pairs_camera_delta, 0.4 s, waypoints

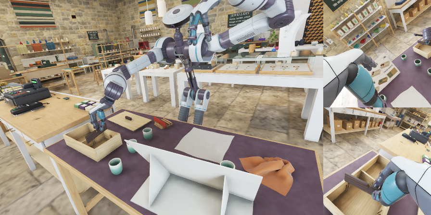R -371 122 977, 4 97 23, -93 -5 35, 0, tips 21 45 153, 29 66 154, 6 66 154. L 170 -297 711, 11 91 39, 68 -36 64, 119, tips 21 14 152, 30 -130 154, 6 -130 154. Base. Camera 1421, -11 -91 -39

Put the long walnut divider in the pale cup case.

R: position x=+8 y=+30 z=+12 rotation rx=+0.3 ry=+3.5 rz=+2.6 grip=-1 thumb thumb_x=+2 thumb_y=+22 thumb_z=-8 index index_x=+0 index_y=-13 index_z=-6 middle middle_x=+0 middle_y=-8 middle_z=-4 | L: position x=+0 y=+1 z=+0 | base forward=+0 left=+0 turn_left=+0.0
